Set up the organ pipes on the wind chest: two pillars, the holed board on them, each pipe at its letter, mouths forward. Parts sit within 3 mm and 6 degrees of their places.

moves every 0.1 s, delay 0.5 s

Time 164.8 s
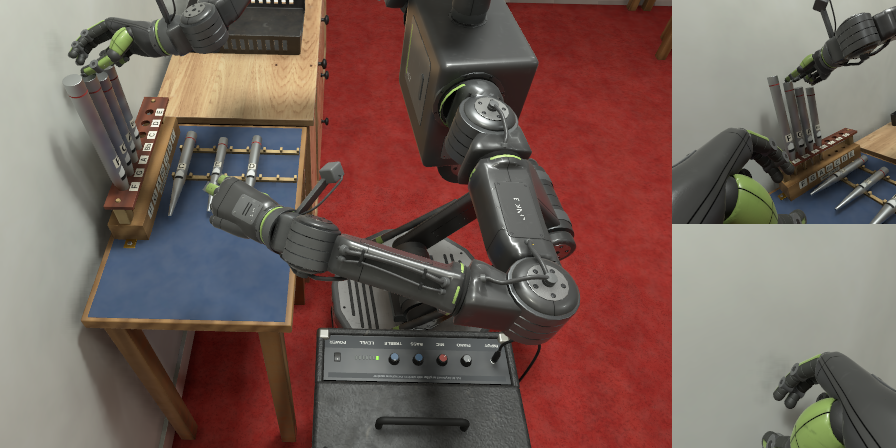C551 R394641446423537447443498582032t516523625i524570625m506570625r490541566l479539560e477619519 L463665391479577561585545473036t515479624i524427625m506428626r490460566l479461559e565649337

R501497501
R501495502
R501493502t499499500
R501491501t501500500
Rt503500500
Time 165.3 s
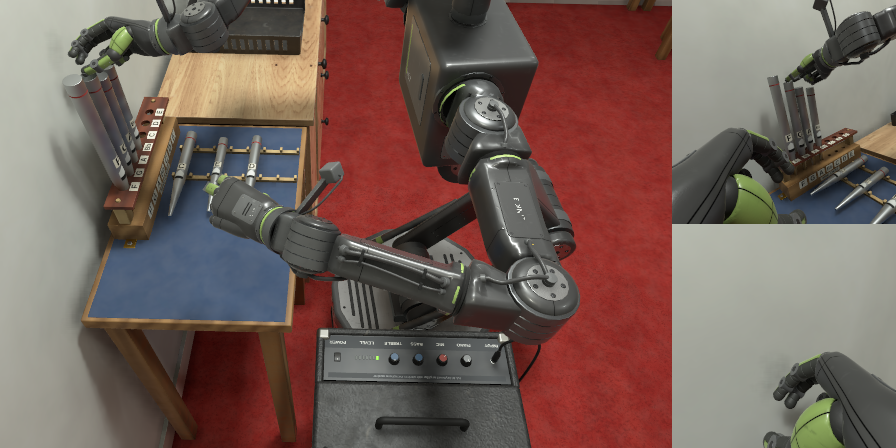C551 R394641446423537448443498582032t514524624i524570625m506570625r490541566l479539560e477619519 L463666391479577561585545473036t515479624i524427625m506428626r490460566l479461559e565649337

R502497501
hold
R501498502
hold
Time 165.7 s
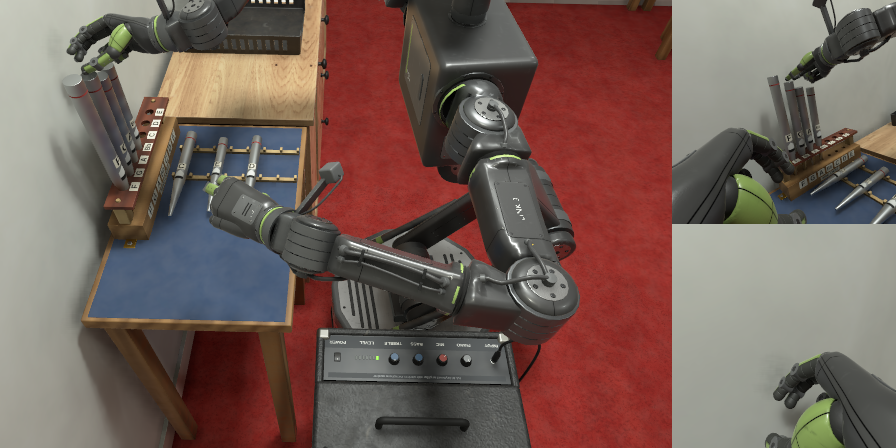C551 R394639446423537448443498582032t512523624i524570625m506570625r490541566l479539560e477618519 L463666391479577561585545473036t515479624i524427625m506428626r490460566l479461559e565649337

hold
hold
hold
hold
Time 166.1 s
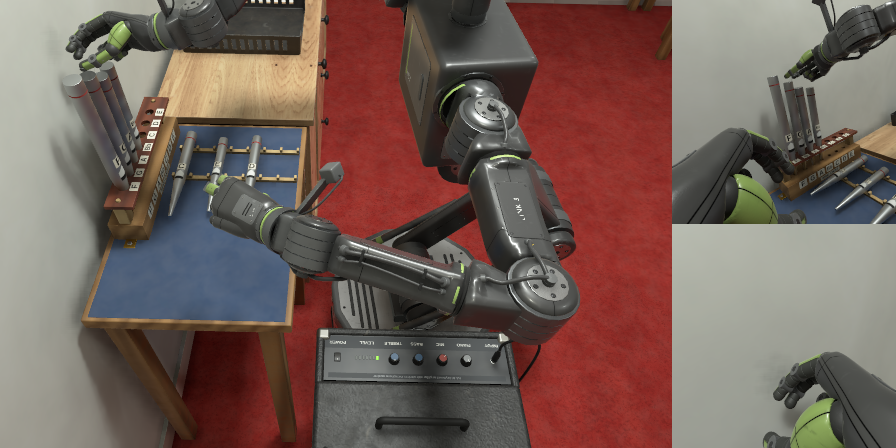C551 R394638446423537448443498582032t515523624i524570625m506570625r490541566l479539560e478618519 L463666391479577561585545473036t515479624i524427625m506428626r490460566l479461559e565649337

hold
hold
hold
hold
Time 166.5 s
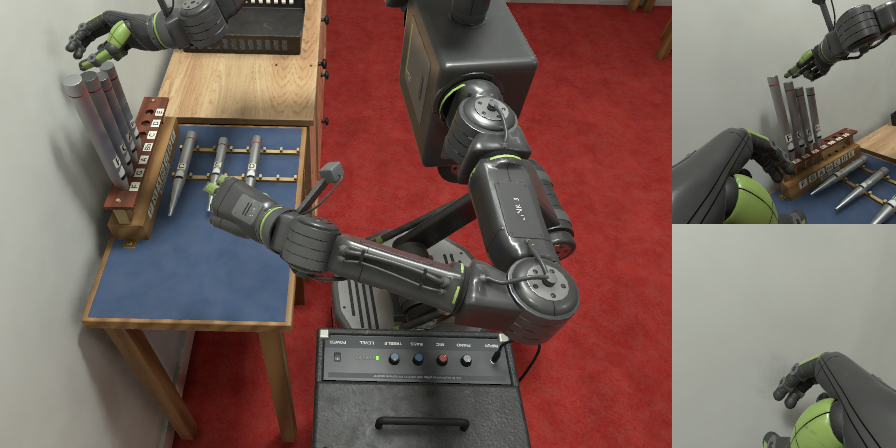C551 R394638446423537448443498582032t515523624i524570625m506570625r490541566l479539560e478618519 L463666391479577561585545473036t515479624i524427625m506428626r490460566l479461559e565649337

hold
hold
hold
hold
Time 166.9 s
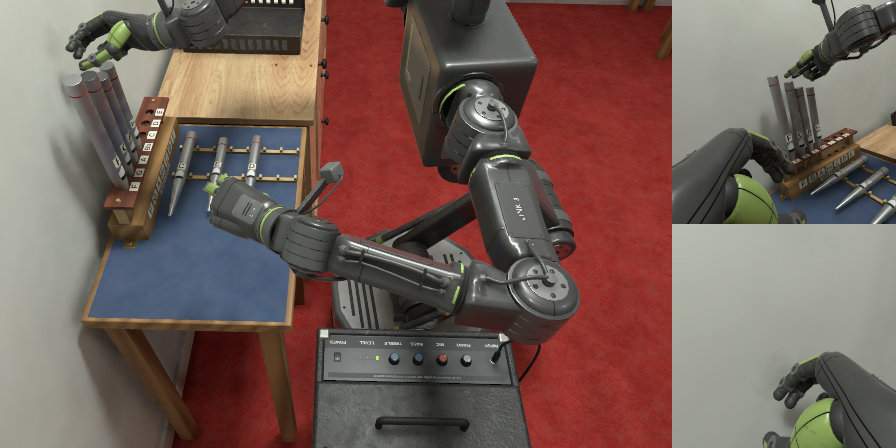C551 R394638446423537448443498582032t515523624i524570625m506570625r490541566l479539560e478618519 L463666391479577561585545473036t515479624i524427625m506428626r490460566l479461559e565649337

hold
R511494502499502499500t500501500i500499500
R521490503497503497500t500504500i500498500m500498500r500500498l500500498
R528497505494506494500t500503500i500497500m500497500r500499500l501500500
R532507507491509491500t500504500m500498500r500500499l500500499
R533512507490511490500t500499500i500499500m501500500r500500501l500500501
R532513507490511489500t500504499i500498499m500499499r500500499l500500499
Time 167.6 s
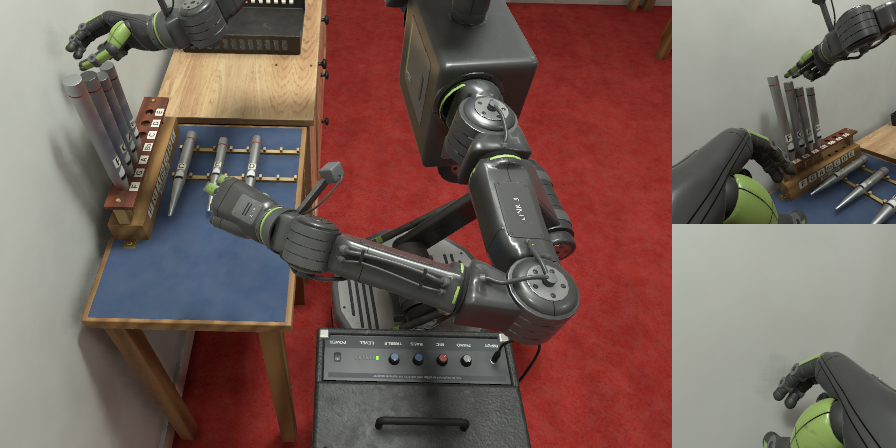C551 R394638446423537448443498582032t515523624i524570625m506570625r490541566l479539560e478618519 L463666391479577561585545473036t515479624i524427625m506428626r490460566l479461559e565649337

R531514507491511489500t500499500i500499500m500499500r500500501l500500501
R530515508491511489500
R527515508490511489500i500501501m500500501
R523515509490511489500
